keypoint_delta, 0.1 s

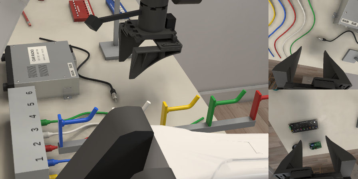R 174 498 259, -5 100 0, -27 -1 96, 75. L 13 505 829, -4 100 -2, -32 0 95, 71. Camera 1415, 3 56 82, 100 -6 0

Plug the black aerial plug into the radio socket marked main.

L498503504499499482501499515
